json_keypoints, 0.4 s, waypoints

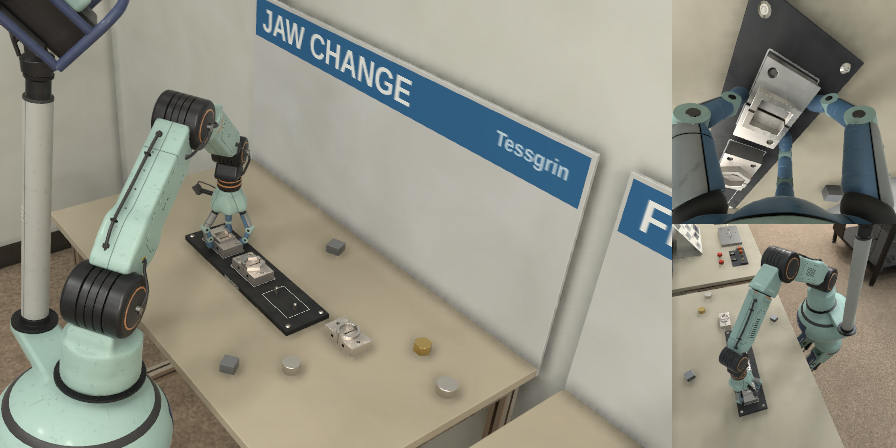R 436 366 33, -1 2 -100, 100 2 -1, 67, tips 0 -52 147, 30 19 146, -30 20 146. Base. Camera -412 -1093 1128, 54 66 -53, 80 -60 7
{"arm": {"points": [436.7, 363.7, 152.6, 392.7, 365.4, 32.8, 479.3, 366.7, 32.4], "thumb": [0.0, -51.9, 146.9], "index": [30.4, 19.4, 145.8], "middle": [-29.9, 19.7, 145.5]}, "base": [0.0, 0.0, 0.000]}

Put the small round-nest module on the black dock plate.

{"arm": {"points": [435.9, 365.3, 154.6, 378.8, 365.0, 34.5, 493.2, 367.1, 34.6], "thumb": [0.0, -54.9, 146.2], "index": [47.7, 27.7, 146.6], "middle": [-47.2, 27.2, 146.0]}, "base": [-0.8, 0.0, 0.000]}
